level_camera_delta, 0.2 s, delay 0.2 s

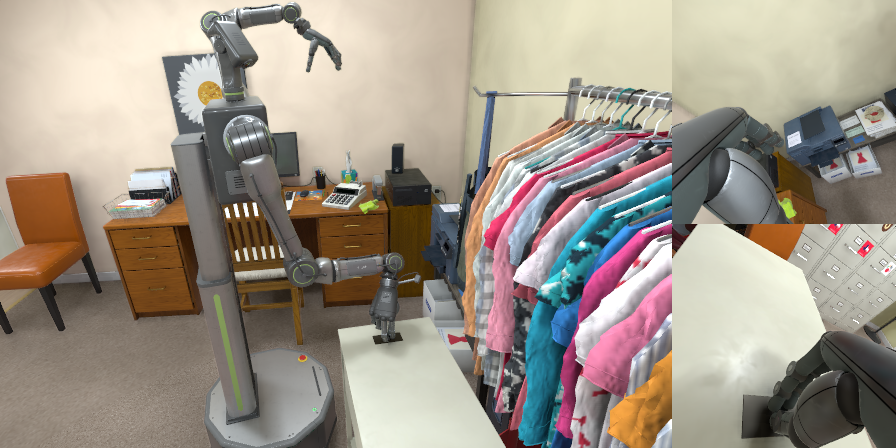R 135 890 1064, 1 100 -1, -33 -1 -94, 3, tips 16 45 148, 27 58 147, 8 72 149, -12 51 67, -26 49 61. L -56 30 1796, 0 100 0, -97 0 -24, 114, tips 18 13 147, 25 -124 148, 5 -124 149, -15 -125 145, -33 -123 122. Camera 1637, -2 40 92, 100 6 0

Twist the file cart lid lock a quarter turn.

R498500498500506500497t507525490i498494497m499488495r500500500l501499501 L499500500500500500500
